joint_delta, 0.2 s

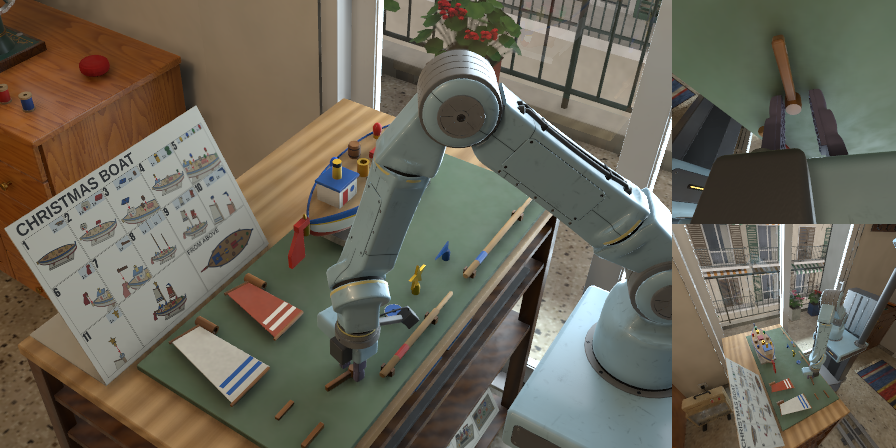R joints -26 46 8 120 -25 18 -27, 430 231 26, 0 0 -100, 96 -28 0, 24. Torso joints 574. Base. Camera -31 942 1054, 44 -62 -65, -82 -57 0

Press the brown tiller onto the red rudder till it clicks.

R500500500499500501500483
